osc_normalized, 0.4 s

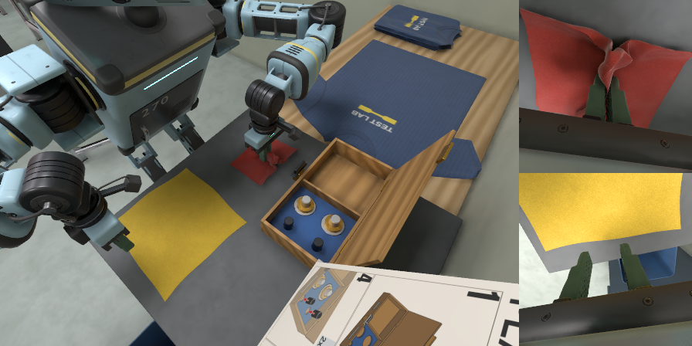R 358 -340 946, 1 0 -100, 100 -2 1, 36. L 413 71 864, 0 0 -100, -3 -100 0, 4. Base. Camera 718 -310 1464, -38 44 -81, 77 63 -2

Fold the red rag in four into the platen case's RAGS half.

[0.000, 0.000, 0.000, 0.000, 0.000, 0.000, 0.34, 0.006, 0.001, 0.416, 0.000, 0.000, 0.000, 1.00, 0.000, 0.000, 0.000]
